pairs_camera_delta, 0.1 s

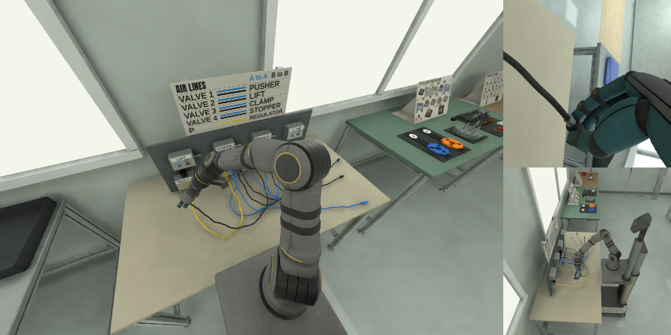R -250 130 641, -49 37 79, -48 64 -60, 9, tips 13 27 104, 21 48 106, 5 48 105. Base. Camera 759, 0 -69 -72

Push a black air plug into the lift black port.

position x=-4 y=-43 z=+13 rotation rx=+1.1 ry=+8.5 rz=+10.5 grip=-9 thumb thumb_x=+3 thumb_y=+17 thumb_z=-6 index index_x=-3 index_y=-10 index_z=-4 middle middle_x=+0 middle_y=-7 middle_z=-3 | base forward=+0 left=+0 turn_left=+0.0
